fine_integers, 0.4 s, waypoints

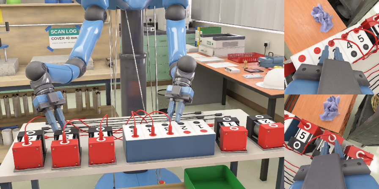R 752 -367 977, 49 34 -80, 59 -81 2, 22. L 743 45 976, 50 -35 -79, -60 -80 -3, 22. Base. Camera 1793 -228 1399, -95 14 -29, 15 99 -1
75194,-36719,97710,-26777,-8892,-9052,2153,74338,4451,97626,26679,-9008,9172,2153,0,0,0

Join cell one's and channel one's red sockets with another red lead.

67754,-39425,101419,-28625,-13786,-5008,2153,66057,11164,101540,28563,-14540,5936,2153,-10,3,0
